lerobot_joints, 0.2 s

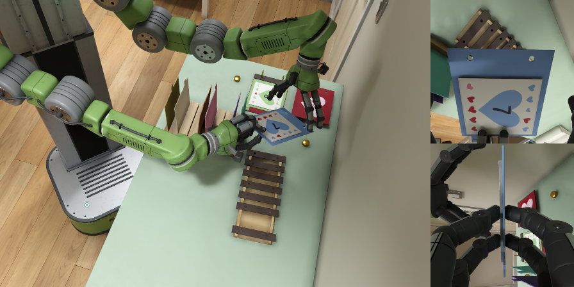R joints -37 37 44 8 90 -63 100, 543 397 265, 0 97 -25, 27 -24 -93, 0, tips 19 -6 145, 18 8 145, -18 7 146, -18 -7 146. L joints 44 37 44 42 100 -165 -134, 546 522 270, 28 -24 -93, 96 7 27, 126, tips 18 86 139, 18 -86 139, -18 -87 139, -18 86 140. Torso joints 692. Base. Camera 1005 -65 1219, -43 30 -85, 50 87 6
{"right_j1.pos": -37.2, "right_j2.pos": 37.2, "right_j3.pos": 43.5, "right_j4.pos": 8.1, "right_j5.pos": 90.2, "right_j6.pos": -63.0, "right_j7.pos": 100.3, "right_grip.pos": 0, "right_thumb_x.pos": 18.7, "right_thumb_y.pos": -6.5, "right_thumb_z.pos": 145.4, "right_index_x.pos": 18.4, "right_index_y.pos": 8.0, "right_index_z.pos": 145.4, "right_middle_x.pos": -18.4, "right_middle_y.pos": 7.5, "right_middle_z.pos": 145.8, "right_ring_x.pos": -18.4, "right_ring_y.pos": -6.8, "right_ring_z.pos": 145.8, "left_j1.pos": 44.2, "left_j2.pos": 36.7, "left_j3.pos": 44.3, "left_j4.pos": 41.7, "left_j5.pos": 100.0, "left_j6.pos": -165.0, "left_j7.pos": -134.3, "left_grip.pos": 100, "left_thumb_x.pos": 18.4, "left_thumb_y.pos": 85.7, "left_thumb_z.pos": 139.1, "left_index_x.pos": 18.4, "left_index_y.pos": -85.7, "left_index_z.pos": 139.1, "left_middle_x.pos": -18.4, "left_middle_y.pos": -86.5, "left_middle_z.pos": 139.3, "left_ring_x.pos": -18.4, "left_ring_y.pos": 85.7, "left_ring_z.pos": 139.7, "t1.pos": 691.8, "forward.pos": 0.0, "left.pos": 0.0, "turn_left.pos": 0.0}

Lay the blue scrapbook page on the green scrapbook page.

{"right_j1.pos": -37.2, "right_j2.pos": 37.3, "right_j3.pos": 43.0, "right_j4.pos": 8.3, "right_j5.pos": 90.4, "right_j6.pos": -62.9, "right_j7.pos": 99.8, "right_grip.pos": 0, "right_thumb_x.pos": 18.6, "right_thumb_y.pos": 14.5, "right_thumb_z.pos": 133.3, "right_index_x.pos": 17.4, "right_index_y.pos": -25.0, "right_index_z.pos": 123.5, "right_middle_x.pos": -19.4, "right_middle_y.pos": -25.5, "right_middle_z.pos": 123.8, "right_ring_x.pos": -19.4, "right_ring_y.pos": 26.2, "right_ring_z.pos": 122.9, "left_j1.pos": 43.8, "left_j2.pos": 35.8, "left_j3.pos": 43.0, "left_j4.pos": 43.3, "left_j5.pos": 97.6, "left_j6.pos": -162.9, "left_j7.pos": -136.1, "left_grip.pos": 100, "left_thumb_x.pos": 18.4, "left_thumb_y.pos": 85.6, "left_thumb_z.pos": 139.1, "left_index_x.pos": 18.4, "left_index_y.pos": -86.3, "left_index_z.pos": 139.4, "left_middle_x.pos": -18.4, "left_middle_y.pos": -86.9, "left_middle_z.pos": 139.2, "left_ring_x.pos": -18.4, "left_ring_y.pos": 85.6, "left_ring_z.pos": 139.8, "t1.pos": 694.9, "forward.pos": 0.0, "left.pos": 0.0, "turn_left.pos": 0.0}
